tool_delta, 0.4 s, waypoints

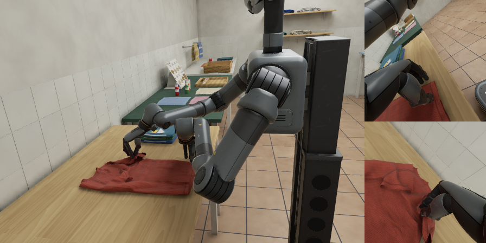R -265 533 1112, -7 100 -1, -99 -7 -14, 0, tips 14 38 124, 24 49 125, 6 53 125, -13 48 121. L 8 555 1079, 0 100 0, -8 0 -100, 37, tips 17 -20 124, 26 -74 125, 6 -74 125, -15 -74 121. Base. Camera 586, -2 33 94, 100 7 0

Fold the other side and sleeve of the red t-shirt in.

Rt508540480i498478489m500488494r500500500 L501501513500500500501t499501500i500499499m500500500r500500501 B500500500
